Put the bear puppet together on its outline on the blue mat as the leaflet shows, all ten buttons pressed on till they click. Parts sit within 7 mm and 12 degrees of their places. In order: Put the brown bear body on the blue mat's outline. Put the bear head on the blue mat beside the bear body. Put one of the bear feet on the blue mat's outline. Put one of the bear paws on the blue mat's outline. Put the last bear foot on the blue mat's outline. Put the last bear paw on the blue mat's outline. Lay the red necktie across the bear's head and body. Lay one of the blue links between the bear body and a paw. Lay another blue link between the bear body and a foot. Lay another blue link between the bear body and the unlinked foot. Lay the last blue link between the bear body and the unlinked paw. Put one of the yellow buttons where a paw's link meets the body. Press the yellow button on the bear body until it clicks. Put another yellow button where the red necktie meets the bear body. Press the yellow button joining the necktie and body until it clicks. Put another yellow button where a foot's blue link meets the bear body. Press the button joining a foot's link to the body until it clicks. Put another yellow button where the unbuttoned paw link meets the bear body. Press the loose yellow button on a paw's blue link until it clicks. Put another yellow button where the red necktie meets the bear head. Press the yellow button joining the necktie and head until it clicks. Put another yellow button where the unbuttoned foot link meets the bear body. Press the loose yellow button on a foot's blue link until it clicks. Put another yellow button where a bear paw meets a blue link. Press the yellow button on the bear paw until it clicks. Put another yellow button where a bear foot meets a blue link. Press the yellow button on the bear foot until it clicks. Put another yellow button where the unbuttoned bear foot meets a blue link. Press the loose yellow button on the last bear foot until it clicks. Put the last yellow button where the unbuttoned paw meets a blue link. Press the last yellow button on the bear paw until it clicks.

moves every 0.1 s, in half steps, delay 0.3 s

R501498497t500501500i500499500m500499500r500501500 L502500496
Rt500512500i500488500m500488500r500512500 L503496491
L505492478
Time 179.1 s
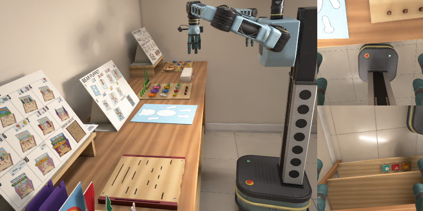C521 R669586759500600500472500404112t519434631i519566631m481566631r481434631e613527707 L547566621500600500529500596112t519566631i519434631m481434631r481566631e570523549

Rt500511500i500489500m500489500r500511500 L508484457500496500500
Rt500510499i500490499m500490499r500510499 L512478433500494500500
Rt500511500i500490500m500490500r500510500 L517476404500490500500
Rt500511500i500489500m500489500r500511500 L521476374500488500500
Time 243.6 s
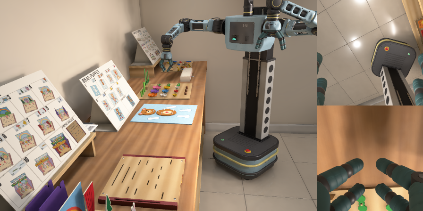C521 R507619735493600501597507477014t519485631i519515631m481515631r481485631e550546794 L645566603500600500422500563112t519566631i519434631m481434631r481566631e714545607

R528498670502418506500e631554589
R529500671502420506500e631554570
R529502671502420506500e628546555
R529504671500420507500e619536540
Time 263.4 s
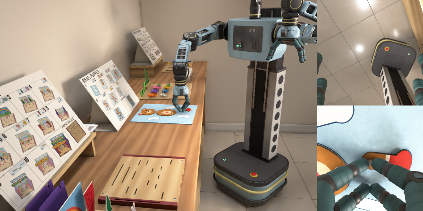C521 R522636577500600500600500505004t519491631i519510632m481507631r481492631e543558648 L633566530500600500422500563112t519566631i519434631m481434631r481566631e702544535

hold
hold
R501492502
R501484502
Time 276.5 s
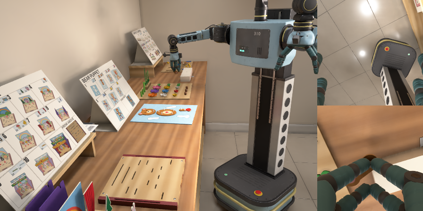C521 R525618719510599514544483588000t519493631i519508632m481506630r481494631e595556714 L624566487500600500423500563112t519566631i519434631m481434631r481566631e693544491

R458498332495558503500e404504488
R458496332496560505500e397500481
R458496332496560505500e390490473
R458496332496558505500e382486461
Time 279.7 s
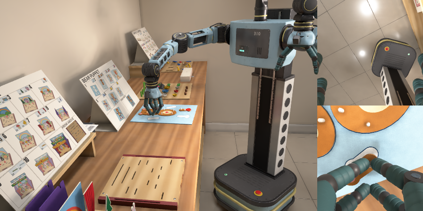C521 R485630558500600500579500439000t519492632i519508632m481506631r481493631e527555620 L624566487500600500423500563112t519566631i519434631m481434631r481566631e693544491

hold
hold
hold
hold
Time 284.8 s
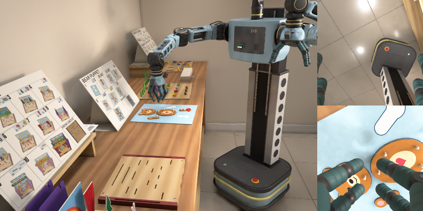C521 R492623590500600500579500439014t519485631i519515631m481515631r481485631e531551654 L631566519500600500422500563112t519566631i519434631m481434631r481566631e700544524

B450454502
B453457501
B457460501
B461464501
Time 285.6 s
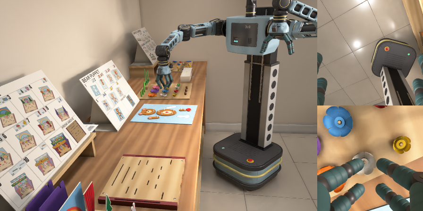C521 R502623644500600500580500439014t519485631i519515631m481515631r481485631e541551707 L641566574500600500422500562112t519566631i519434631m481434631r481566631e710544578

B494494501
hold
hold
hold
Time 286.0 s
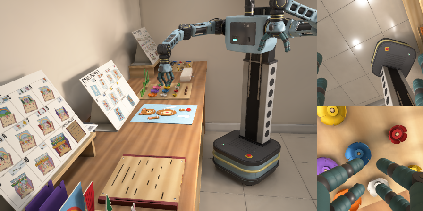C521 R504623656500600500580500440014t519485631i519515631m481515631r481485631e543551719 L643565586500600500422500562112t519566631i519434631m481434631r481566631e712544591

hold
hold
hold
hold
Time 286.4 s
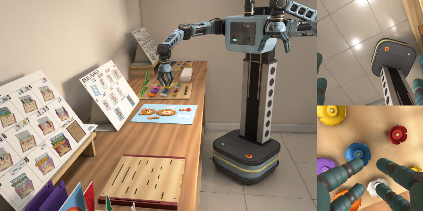C521 R504624656500600500580500440014t519485631i519515631m481515631r481485631e543551720 L643566586500600500422500562112t519566631i519434631m481434631r481566631e712544591

hold
hold
hold
R504494517
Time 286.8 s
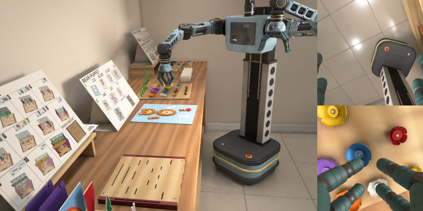C521 R504623656500600500580500440014t519485631i519515631m481515631r481485631e543551720 L643566586500600500422500562112t519566631i519434631m481434631r481566631e712544591

R507492533500498500500
R513486561501494502500
R520484590502486503500
R528484625502474503500
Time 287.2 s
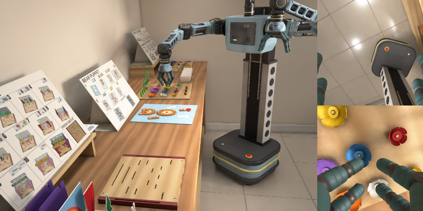C521 R504623657500600500580500440014t519485631i519515631m481515631r481485631e542551721 L643566586500600500422500562112t519566631i519434631m481434631r481566631e712544591

R536484653502462503500
R540486669502452503500
R543488677502448503500
R543490677502446503500
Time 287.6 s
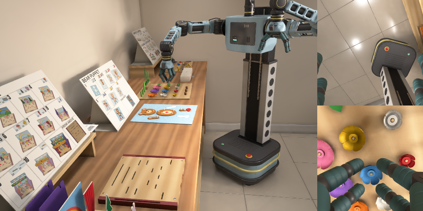C521 R507621671497600501585503447014t519485631i519515631m481515631r481485631e539546735 L643566586500600500422500562112t519566631i519434631m481434631r481566631e712544592

R543492677502446503500
R543494677502444503500
R543496677500444504500
R541498678502444506500
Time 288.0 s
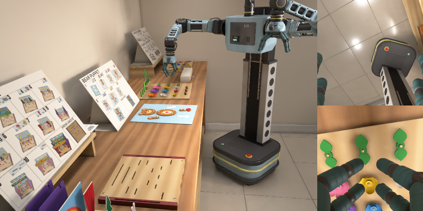C521 R513619699494600500596506473014t519485631i519515631m481515631r481485631e541544765 L643566586500600500422500562112t519566631i519434631m481434631r481566631e712544591

R541498678502446506500
R541498678502446506500e664558611
R541498678500446504500e673558588
R543502677500444504500e674550564
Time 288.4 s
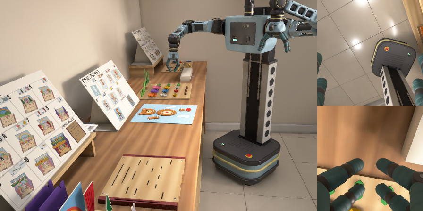C521 R519618727490599497599510503014t519485631i519515631m481515631r481485631e557550793 L643566586500600500422500562112t519566631i519434631m481434631r481566631e712544591

R544504679500444504500e670536543
R542504680499444506500e656524524
R543504682498446504500e638512511
R541504683498446504500e615506502
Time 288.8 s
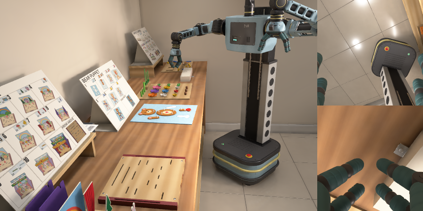C521 R525618755489599492594513533014t519485631i519515631m481515631r481485631e584559809 L643566586500600500422500562112t519566631i519434631m481434631r481566631e712544591

R541504683498446504500e590500497
R540504681498446504500e568500494
R540506681498444504500e540498496
R540506681498444504500e518498498
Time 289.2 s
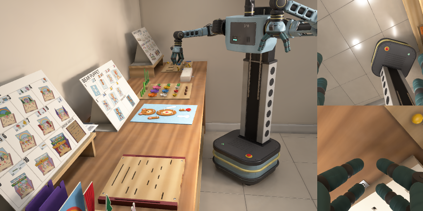C521 R531619784489599487579516559014t519485631i519515631m481515631r481485631e608562812 L643566586500600500422500562112t519566631i519434631m481434631r481566631e712544591

R542508680497446502500e500496500
R541510678495448503500e476494503
R540516674495450503500e454494506
R534524656497462502500e441498505
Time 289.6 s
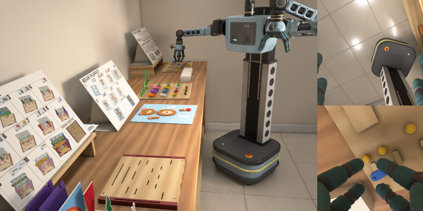C521 R536619812492598481557520580014t519485631i519515631m481515631r481485631e616563812 L643566586500600500422500562112t519566631i519434631m481434631r481566631e712544591

R531530633498474501500
R523530599
R518526572
R512516545503498501500
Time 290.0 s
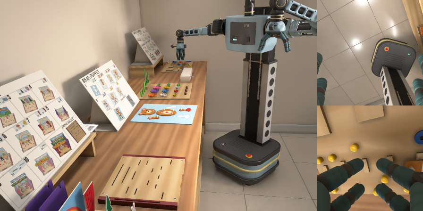C521 R542622839496597476535524590014t519485631i519515631m481515631r481485631e610562812 L643566587500600500422500562112t519566631i519434631m481434631r481566631e712544591

R506510525
R503504512
hold
hold
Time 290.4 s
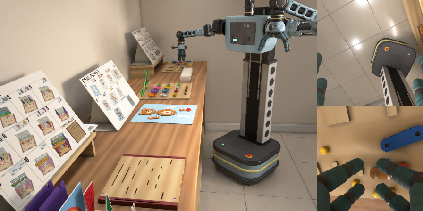C521 R545627850497597475532525592014t519485631i519515631m481515631r481485631e602563812 L643566587500600500422500562112t519566631i519434631m481434631r481566631e712544591

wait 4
R501498497
hold
hold
R501500497
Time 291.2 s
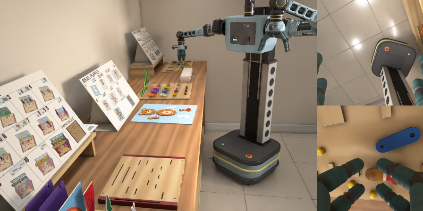C521 R545627851497597476532524592014t519485631i519515631m481515631r481485631e601563812 L643566587500600500422500562112t519566631i519434631m481434631r481566631e712544591

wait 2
R502498499
hold
R501502502501502502500
R500506504502504503500
R500512504502504506500
R499516503502504506500
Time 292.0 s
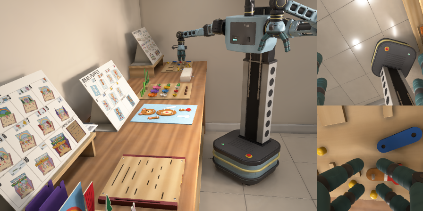C521 R545627851497597476532524592014t519485631i519515631m481515631r481485631e601563812 L643566587500600500422500562112t519566631i519434631m481434631r481566631e712544591

R500522500
R498524497
R500522496
R500516496
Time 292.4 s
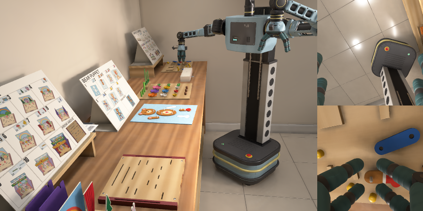C521 R545629851494597477533524591014t519485631i519515631m481515631r481485631e602563812 L643566587500600500422500562112t519566631i519434631m481434631r481566631e712544591

hold
hold
R500500500
hold
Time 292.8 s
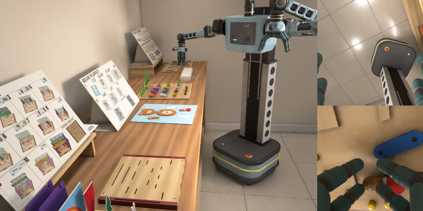C521 R544632851493597477533524591014t519485631i519515631m481515631r481485631e602565812 L643566587500600500422500562112t519566631i519434631m481434631r481566631e712544591

hold
hold
Rt500505500i500495500m500495500r500505500
hold
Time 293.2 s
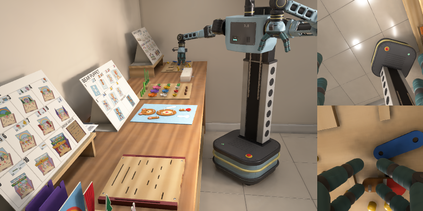C521 R544633851493597477533524591014t519485631i519515631m481515631r481485631e602565812 L643566587500600500422500562112t519566631i519434631m481434631r481566631e712544591

Rt500505500i500495500r500505500
Rt500505500i500495500m500495500r500505500
Rt500505500i500495500m500495500r500505500
Rt500505500i500495500m500495500r500505500
R502496499t500501499i500499499m500499499r500502499
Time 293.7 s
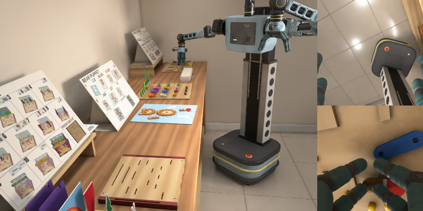C521 R544633851493597477533524591006t519489631i519511631m481511631r481489631e602565812 L643566587500600500422500562112t519566631i519434631m481434631r481566631e712544591

R502492499t500503498i500495497m500494497r500506497
R502482499t500502498i500496497m500495497
R502468499t500505497i500492496m500490495r500510495
R502448499t500502499i500497499m500495498r500505498
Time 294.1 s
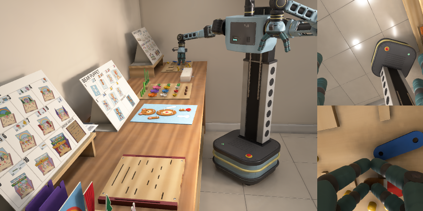C521 R544633851493597477533524591000t519494631i519508631m481509632r481491632e602565812 L643566587500600500422500562112t519566631i519434631m481434631r481566631e712544591

R502426499i500497499
R502424499e512476504
R502440499
R502464499
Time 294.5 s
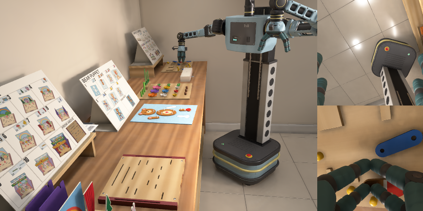C521 R544629851493597477533524591000t519494630i519507630m481508631r481492631e603563812 L643566587500600500422500562112t519566631i519434631m481434631r481566631e712544591

hold
hold
hold
hold
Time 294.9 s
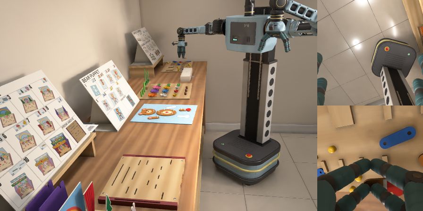C521 R544618851493597477533524591000t519494630i519507630m481508631r481492631e605560813 L643566586500600500422500562112t519566631i519434631m481434631r481566631e712544591

B502502500
B508508500
B517516499
B526524499
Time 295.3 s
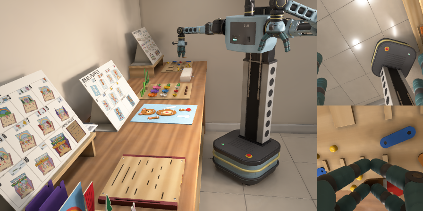C521 R544618851493597477533524591000t519494630i519507630m481508631r481492631e605560813 L643566587500600500422500562112t519566631i519434631m481434631r481566631e712544591

B534531498
B540537498
B545542498
B547544498
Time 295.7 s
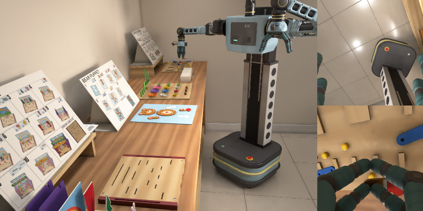C521 R543618841493597477533524591000t519494630i519507630m481508631r481492631e604560804 L641565576500600499422500562112t519566631i519434631m481434631r481566631e710544583

B548545498
B548544498
B545542498
B540538498
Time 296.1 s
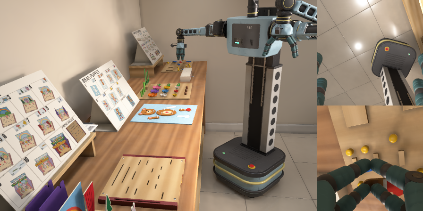C521 R540618815493597477534524591000t519494630i519507630m481508631r481492631e600560780 L636566550500600500422500563112t519566631i519434631m481434631r481566631e705544557

B535532498
B528525499
B519518499
B509510500
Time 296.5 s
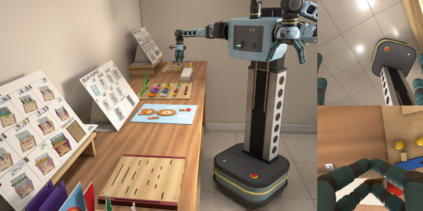C521 R536617790493597477535524591000t519494630i519507630m481508631r481492631e596560754 L631566524500600500423500563112t519566631i519434631m481434631r481566631e700544531

R502502506
hold
hold
hold
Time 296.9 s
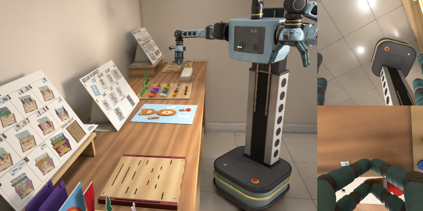C521 R534617781493597477535524591000t519494630i519507630m481508631r481492631e595560742 L629566515500600500423500563112t519566631i519434631m481434631r481566631e698544519

hold
hold
hold
hold
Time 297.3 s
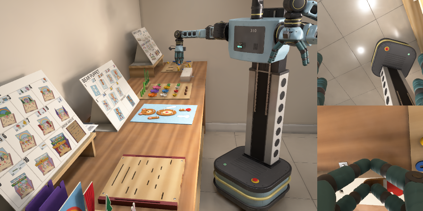C521 R534618782493597477535524591000t519494630i519507630m481508631r481492631e594560743 L629566516500600500423500563112t519566631i519434631m481434631r481566631e698544519

hold
hold
R501498497
R497498485
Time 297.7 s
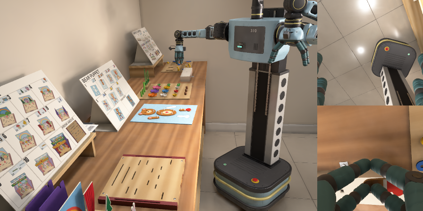C521 R534618782493597477535524591000t519494630i519507630m481508631r481492631e594560743 L629566516500600500423500563112t519566631i519434631m481434631r481566631e698544519

R492498469
R483498440502504499500
R474498412503510498500
R466498377503520498500e551510494
R460498350504530500500e548512493
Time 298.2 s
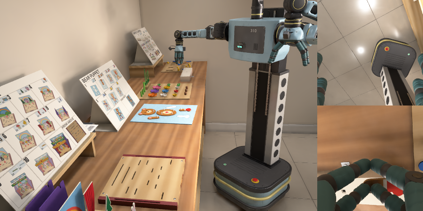C521 R534618780493597477535524591000t519494630i519507630m481508631r481492631e596560743 L629566516500600500423500563112t519566631i519434631m481434631r481566631e698544519

R458498332502538499500e536512493
R457498323502540499500e521508496
R460498319502542499500e502504499
R461498318503542498500e482502502
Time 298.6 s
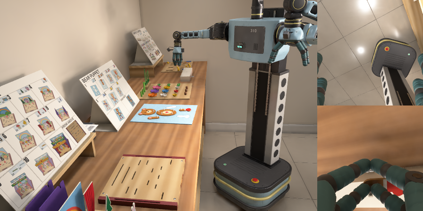C521 R529618763492598481543521588000t519494630i519507630m481508631r481492631e603561742 L629566516500600500423500563112t519566631i519434631m481434631r481566631e698544519

R464498319502542496500e463500505
R467498319501542497500e444502505
R470498320501542497500e422496505
R473498318501542497500e400494500
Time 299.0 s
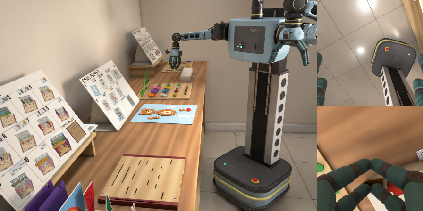C521 R522617735489598486562518577000t519494630i519507630m481508631r481492631e604561742 L629566516500600500423500563112t519566631i519434631m481434631r481566631e698544519

R478498317502542496500e379490492
R480498318501542494500e359484481
R482496317501542494500e341474464
R485498317500542496500
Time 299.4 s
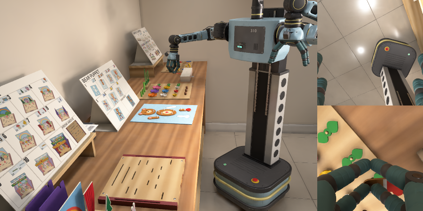C521 R517617706488599491578515560000t519494630i519507630m481508631r481492631e593561742 L629566516500600500423500563112t519566631i519434631m481434631r481566631e698544519

R487498318501542497500
R492500317500542496500
R495500318500542496500
R496500317500542496500e358444353
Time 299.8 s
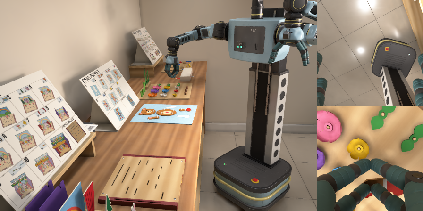C521 R514617677490599495591511541000t519494630i519507630m481508631r481492631e569557738 L629566516500600500423500563112t519566631i519434631m481434631r481566631e698544519

R501502316500544496500
R503502315500544496500
R506504318498542494500
R510504315497542495500
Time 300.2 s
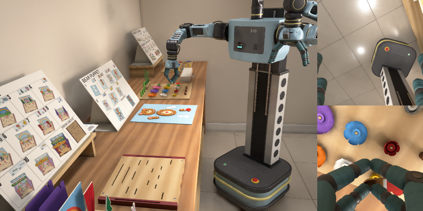C521 R512618648492600499598509519000t519494630i519507630m481508631r481492631e543549720 L629566515500600500423500563112t519566631i519434631m481434631r481566631e698544519

R512506316497542495500e464496319
R515508317497542495500e484502320
R517518320495540496500
R519532326495536496500
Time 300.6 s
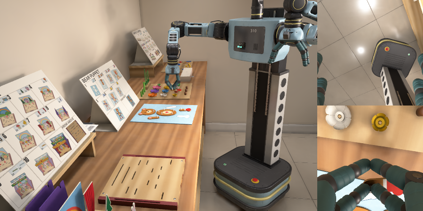C521 R513619619495600501600505495000t519494630i519507630m481508631r481492631e529544691 L629566515500600500423500563112t519566631i519434631m481434631r481566631e698544520

R519542345496526498500
R518550369496516498500
R515544402
R512534433496504500500
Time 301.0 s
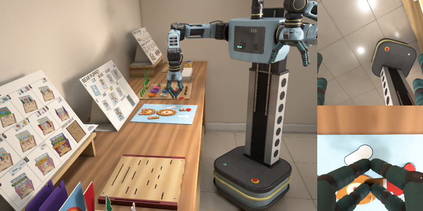C521 R515621590498600502596502473000t519494630i519507630m481508631r481492631e528545662 L629566515500600500423500563112t519566631i519434631m481434631r481566631e698544520

R506520461
R503510479
hold
R501502497
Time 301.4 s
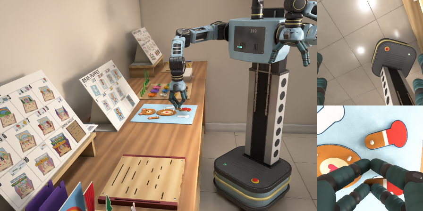C521 R518629572500600502594500466000t519494630i519507630m481508631r481492631e534552644 L629566515500600500423500563112t519566631i519434631m481434631r481566631e698544520

hold
hold
hold
hold
